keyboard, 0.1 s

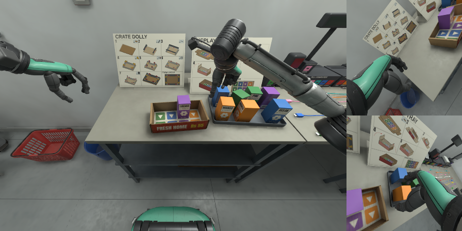R 179 276 396, 0 100 -1, 63 1 78, 68, tips 15 5 124, 24 88 126, 6 88 125, -10 40 66, -21 39 60. L -341 251 331, 0 100 0, -44 0 -90, 42, tips 15 -19 124, 24 -75 125, 7 -75 125, -10 -40 66, -21 -39 59. Base. Head 0 38. Camera 438, 0 74 67, 100 0 0

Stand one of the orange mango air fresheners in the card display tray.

R> d21 f1 s2 e7
